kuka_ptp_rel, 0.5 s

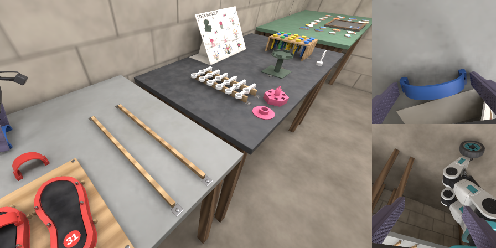R joints 70 114 -77 82 -47 102 -113, 210 -549 103, 7 61 -79, -99 11 0, 103. L joints 92 67 -99 41 -98 93 -65, 395 713 21, -20 16 -97, -62 -78 0, 128. Torso joints 281. Base. Camera 151 22 438, 72 20 -66, 26 -96 0

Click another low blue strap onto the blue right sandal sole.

L: PTP_REL {A1 -0.54, A2 -0.26, A3 0.00, A4 -0.47, A5 0.27, A6 -0.44, A7 -0.12}
L: GRIP(87.7)
